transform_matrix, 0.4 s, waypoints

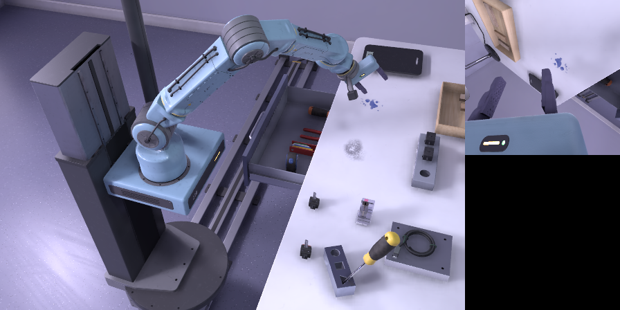R 609 359 337, 56 29 -78, -71 -33 -63, 62. Base. Camera 719 -892 1253, -30 65 -70, 93 36 -7
matrix: 0.437 -0.708 0.555 0.609 -0.899 -0.328 0.289 0.359 -0.022 -0.625 -0.780 0.337; gripper: 0.062
base: 0.000 0.000 0.000

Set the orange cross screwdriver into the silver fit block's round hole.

matrix: 0.680 -0.498 0.538 0.543 -0.682 -0.698 0.216 0.435 0.268 -0.514 -0.815 0.322
